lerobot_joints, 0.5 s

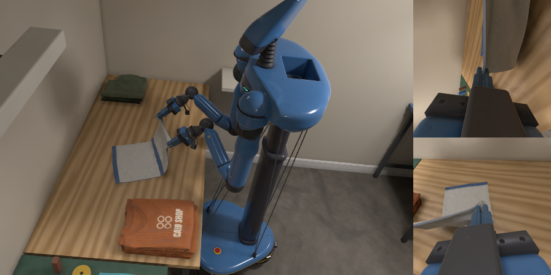R joints 17 -8 133 29 -80 -30, 504 -234 225, 75 27 -60, 34 -94 0, 5. L joints -55 -5 130 -44 -92 -45, 423 -1 226, 79 8 -60, -60 -6 -80, 3. Torso joints 706. Base. Camera 323 1342 1479, -5 -75 -66, -99 -2 10
{"right_j1.pos": 16.9, "right_j2.pos": -7.8, "right_j3.pos": 133.2, "right_j4.pos": 28.9, "right_j5.pos": -80.0, "right_j6.pos": -29.6, "right_grip.pos": 5, "left_j1.pos": -54.7, "left_j2.pos": -4.6, "left_j3.pos": 130.2, "left_j4.pos": -43.9, "left_j5.pos": -91.7, "left_j6.pos": -45.1, "left_grip.pos": 3, "t1.pos": 706.0, "forward.pos": 0.0, "left.pos": 0.0, "turn_left.pos": 0.0}

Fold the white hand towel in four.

{"right_j1.pos": 10.5, "right_j2.pos": 0.9, "right_j3.pos": 126.6, "right_j4.pos": 22.8, "right_j5.pos": -81.5, "right_j6.pos": -23.8, "right_grip.pos": 7, "left_j1.pos": -44.6, "left_j2.pos": 1.8, "left_j3.pos": 126.7, "left_j4.pos": -37.2, "left_j5.pos": -93.5, "left_j6.pos": -51.0, "left_grip.pos": 0, "t1.pos": 706.1, "forward.pos": -0.1, "left.pos": -0.2, "turn_left.pos": 0.0}
